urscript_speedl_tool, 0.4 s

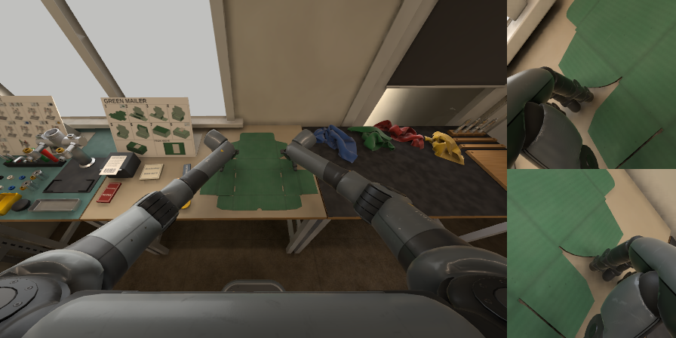R 202 669 575, 13 98 -15, -9 16 98, 96, tips 17 -13 122, 29 106 123, 6 107 124, -18 107 121. L -153 669 571, -13 98 -16, -8 -17 -98, 96, tips 17 13 122, 29 -106 123, 6 -107 124, -18 -107 121. Base. Head 0 52. Camera 1494, 0 79 62, 100 0 0

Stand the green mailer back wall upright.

speedl(in_tool([0.009, -0.063, 0.008, 0.01, 0.00, -0.01]), a=5) # right
rq_move(0) # right
set_thumb([0.000, 0.000, 0.000]) # right
set_index([0.000, 0.000, 0.000]) # right
set_middle([0.000, 0.000, 0.000]) # right
set_ring([0.000, 0.000, 0.000]) # right
speedl(in_tool([0.005, 0.066, 0.013, -0.01, -0.02, -0.03]), a=5) # left
rq_move(0) # left
set_thumb([0.000, 0.000, 0.000]) # left
set_index([0.000, 0.000, 0.000]) # left
set_middle([0.000, 0.000, 0.000]) # left
set_ring([0.000, 0.000, 0.000]) # left
set_base([0.000, 0.000, 0.000])
set_head([0.00, 0.00])
